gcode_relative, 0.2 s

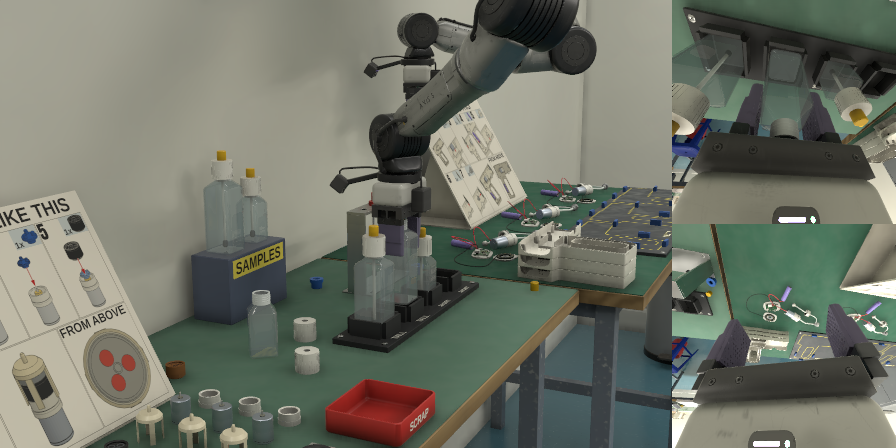R 196 -193 282, 0 0 -100, 0 -100 0, 94. L 190 318 128, 0 0 -100, -35 -94 0, 48. Base. Camera 65 1759 479, 15 -96 -21, -99 -15 -2

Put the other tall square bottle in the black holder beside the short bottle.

T2 G91 G1 X0.0 Y0.0 Z-5.4 A0.0 B0.0 C0.0 S42.0
